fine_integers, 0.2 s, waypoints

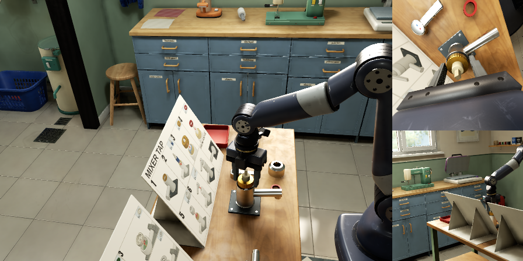R 445 -130 906, -2 0 -100, -89 45 1, 57. Camera 501 655 1649, 9 -81 -58, -100 -7 -6
44495,-13046,90592,16448,-26617,-128,5651

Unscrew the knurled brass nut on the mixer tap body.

44522,-13074,90617,9729,-29739,-123,5651
